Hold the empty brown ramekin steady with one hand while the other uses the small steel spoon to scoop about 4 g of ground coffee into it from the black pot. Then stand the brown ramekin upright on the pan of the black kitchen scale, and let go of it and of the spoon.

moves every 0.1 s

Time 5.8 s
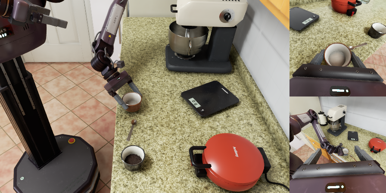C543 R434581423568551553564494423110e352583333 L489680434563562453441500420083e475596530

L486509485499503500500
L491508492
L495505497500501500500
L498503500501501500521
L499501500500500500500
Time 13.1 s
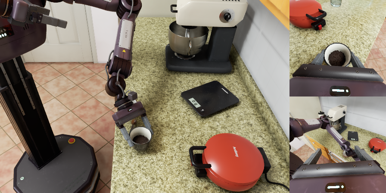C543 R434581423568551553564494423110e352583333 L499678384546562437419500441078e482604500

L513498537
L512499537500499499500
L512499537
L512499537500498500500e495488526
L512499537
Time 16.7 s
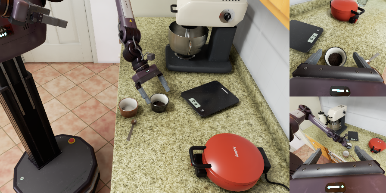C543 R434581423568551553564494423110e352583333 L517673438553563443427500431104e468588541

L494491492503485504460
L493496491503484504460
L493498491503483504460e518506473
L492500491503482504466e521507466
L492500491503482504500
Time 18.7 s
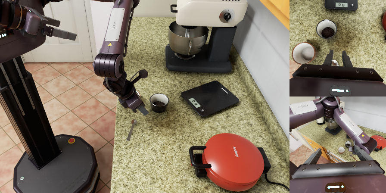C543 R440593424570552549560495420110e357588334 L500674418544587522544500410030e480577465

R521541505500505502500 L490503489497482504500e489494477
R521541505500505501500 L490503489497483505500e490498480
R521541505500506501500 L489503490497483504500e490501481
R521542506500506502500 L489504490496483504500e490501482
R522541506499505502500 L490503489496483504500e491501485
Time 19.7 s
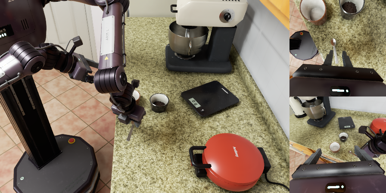C543 R464638428574558535544498410110e367614346 L491679405515595528589500455030e471576449

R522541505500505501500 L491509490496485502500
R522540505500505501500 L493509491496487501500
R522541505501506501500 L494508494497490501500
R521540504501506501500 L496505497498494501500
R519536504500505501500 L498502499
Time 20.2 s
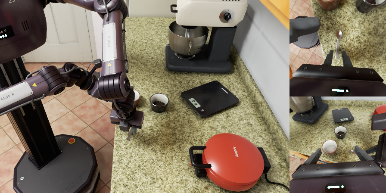C543 R477662430575560527535499406110e373623354 L487684400505597524598500478030e471581448

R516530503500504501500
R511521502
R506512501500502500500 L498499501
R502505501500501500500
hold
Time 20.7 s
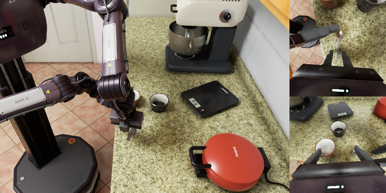C543 R484675432575562523530500404110e377626360 L487684400505597524598500479030e471582448

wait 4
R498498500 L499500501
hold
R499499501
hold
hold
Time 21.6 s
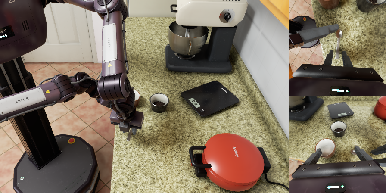C543 R484674432575561523530500405110e377626360 L487684400505597524598500479030e471582448

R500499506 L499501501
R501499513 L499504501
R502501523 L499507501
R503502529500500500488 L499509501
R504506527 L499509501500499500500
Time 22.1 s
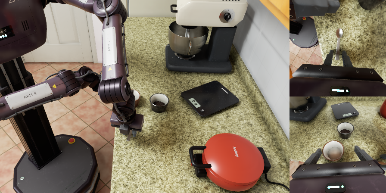C543 R486675442575561524530500405110e381627365 L487688400505597524598500479030e470584447

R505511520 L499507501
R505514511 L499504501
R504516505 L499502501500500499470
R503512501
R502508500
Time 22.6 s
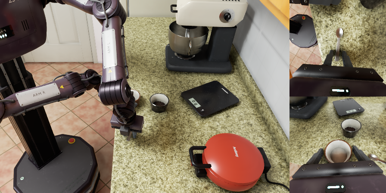C543 R488682447575562523530500405098e385629371 L487690400505597524598500479030e469585446

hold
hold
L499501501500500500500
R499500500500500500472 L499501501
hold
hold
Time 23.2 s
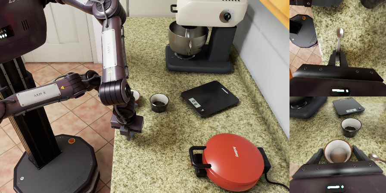C543 R489683447575561523530500405098e385629372 L487690400505597524598500479011e469586446

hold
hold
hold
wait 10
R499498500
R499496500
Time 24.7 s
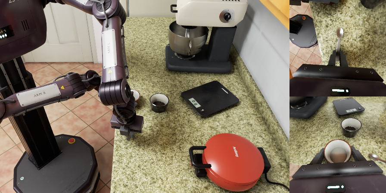C543 R489683447575562523530500405083e385629372 L487690400505597524598500479011e469586446

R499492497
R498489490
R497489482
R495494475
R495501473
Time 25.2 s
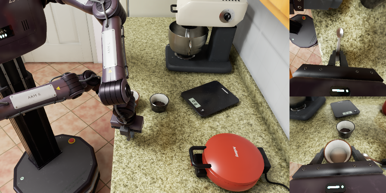C543 R488679439575562523530500405083e382627366 L487690400505597524598500479011e469586446

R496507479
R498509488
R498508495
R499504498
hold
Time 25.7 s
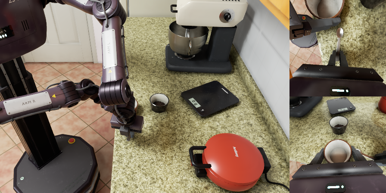C543 R487683433575562524530500405083e379627363 L487690400505597524598500479011e469586446

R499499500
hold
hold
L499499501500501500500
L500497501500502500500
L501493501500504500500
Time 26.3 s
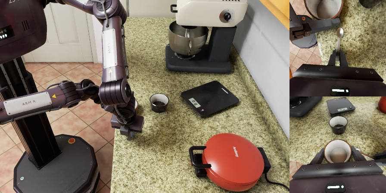C543 R487683433575562523530500405083e379627363 L487689400505597524597500477011e469585446

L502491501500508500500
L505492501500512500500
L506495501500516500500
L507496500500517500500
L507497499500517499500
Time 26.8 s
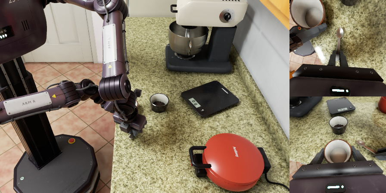C543 R487683433575562523530500405083e379627363 L491686399511597522588500452011e471581447

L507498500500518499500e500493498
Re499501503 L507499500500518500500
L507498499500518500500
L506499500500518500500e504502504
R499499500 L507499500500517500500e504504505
